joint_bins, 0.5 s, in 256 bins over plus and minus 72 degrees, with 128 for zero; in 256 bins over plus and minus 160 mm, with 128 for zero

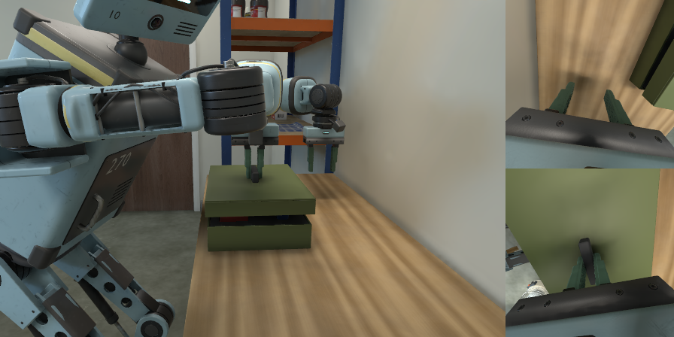R joints 127 6 -87 101 96 -93 -5, 405 53 127, 0 0 -100, 98 20 0, 16. L joints 125 42 -92 86 93 -91 -35, 584 263 100, 0 0 -100, -98 -19 0, 56. Torso joints 351. Base. Camera 499 -786 341, -11 97 -23, 99 12 1

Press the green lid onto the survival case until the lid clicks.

127 128 127 128 127 129 128 1 128 128 128 128 128 128 128 130 128 128 128 128
